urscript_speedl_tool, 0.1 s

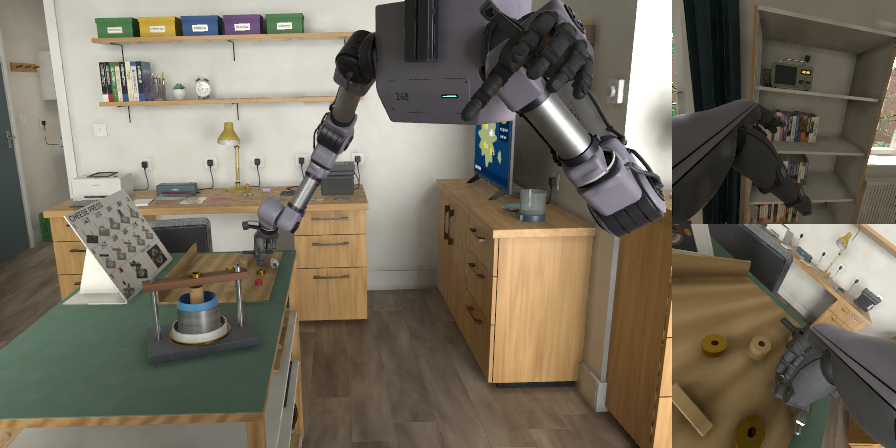R -269 576 1829, -8 100 -1, -27 -2 96, 12, tips 15 33 124, 22 61 125, 5 60 125, -11 40 60, -27 38 55. L 161 8 582, -66 59 -46, -24 42 88, 96, tips 15 12 123, 26 -105 124, 5 -106 125, -16 -106 122, -40 -102 103. Base. Camera 607, -1 24 97, 100 2 0

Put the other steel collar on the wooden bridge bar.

speedl(in_tool([0.106, -0.154, -0.094, -0.34, 0.32, -0.19]), a=5) # right
rq_move(254) # right
set_thumb([0.000, 0.000, 0.000]) # right
set_index([0.000, 0.000, 0.000]) # right
set_middle([0.000, 0.000, 0.000]) # right
set_ring([0.000, 0.005, -0.010]) # right
set_little([0.000, 0.005, -0.016]) # right
speedl(in_tool([0.000, 0.000, 0.000, 0.00, 0.00, 0.00]), a=5) # left
rq_move(0) # left
set_thumb([0.000, 0.000, 0.000]) # left
set_index([0.000, 0.000, 0.000]) # left
set_middle([0.000, 0.000, 0.000]) # left
set_ring([0.000, 0.000, 0.000]) # left
set_little([0.000, 0.000, 0.000]) # left
set_base([0.000, 0.000, 0.00])
